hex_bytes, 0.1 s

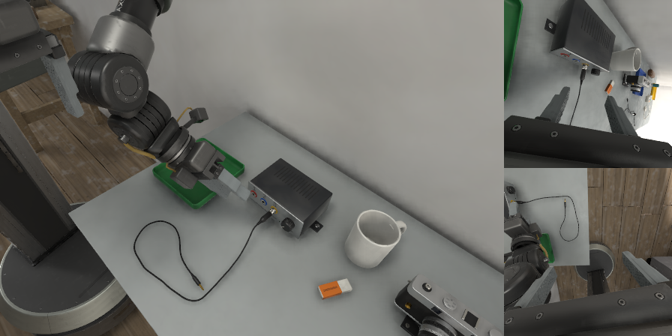R -234 218 243, 0 100 0, -54 0 -84, 110. L -14 446 351, 70 70 -13, 55 -65 -53, 60. Camera 565, 4 73 68, 100 -5 0

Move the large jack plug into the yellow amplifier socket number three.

8008018008008008000007FD7FF7FA7F78077F7752
